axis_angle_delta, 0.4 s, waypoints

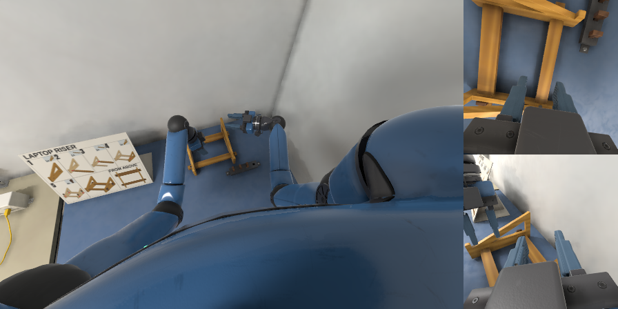R 579 -168 226, 53 82 -21, 84 -48 25, 42. L 517 -11 147, 1 -28 -96, -100 -2 -1, 42. Base. Camera 91 -20 851, 44 -14 -89, -31 -95 0

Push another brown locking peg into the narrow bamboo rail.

right position: 0.0 0.0 0.0
left position: -7.1 -12.5 -2.7; rotation: 0.90 0.27 -0.33 2.4
base: 0.0 0.0 0.0
